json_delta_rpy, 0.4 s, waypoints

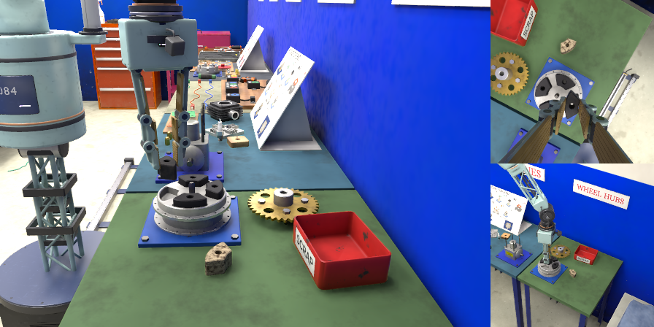R 661 509 154, 2 1 -100, 35 -94 0, 31. Camera 1398 609 425, -93 6 -37, 6 100 1

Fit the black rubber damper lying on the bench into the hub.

{"arm": {"position": {"x": -11.0, "y": -0.9, "z": -20.2}, "rotation": {"roll": -0.3, "pitch": 1.3, "yaw": 21.9}, "grip": 0.00}}
